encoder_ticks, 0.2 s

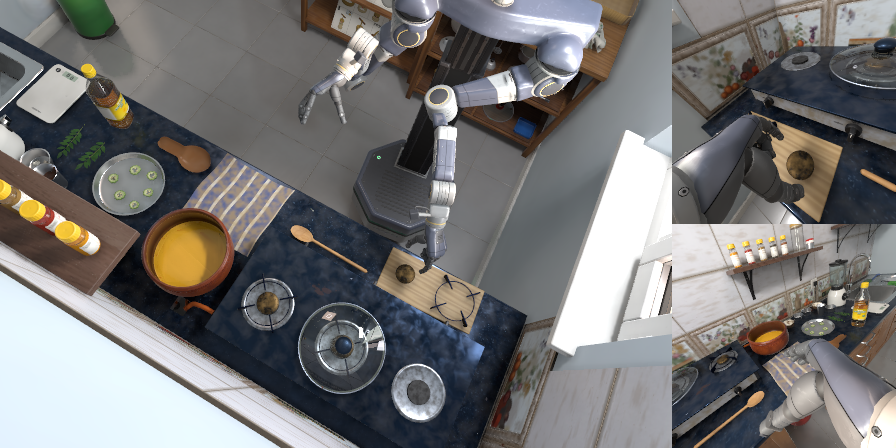R joints 74 32 -43 140 24 -96 75, 427 -339 333, 70 31 -64, 45 -89 6, 96, tips 15 -12 123, 21 106 124, 4 106 125, -13 107 122, -28 104 102. L joints -59 64 85 74 -69 -45 42, 638 74 117, 28 -27 -92, -69 -72 0, 51, tips 15 -2 124, 15 -92 125, 6 -44 74, -10 -40 66, -21 -39 60. Torso joints 658. Base. Camera 1107 -106 1386, -35 -7 -93, -37 93 7
2887,2408,1561,3636,2320,951,2901,96,15,-12,123,21,106,124,4,106,125,-13,107,122,-28,104,102,1379,2781,3011,2885,1268,1533,2525,51,15,-2,124,15,-92,125,6,-44,74,-10,-40,66,-21,-39,60,658,0,0,2048

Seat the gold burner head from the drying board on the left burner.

2889,2406,1561,3638,2320,952,2899,96,15,-12,123,21,106,124,4,106,125,-13,107,122,-28,104,102,1400,2745,3013,2811,1245,1579,2591,51,15,-2,124,15,-92,125,6,-43,74,-10,-40,66,-21,-40,60,659,0,0,2048
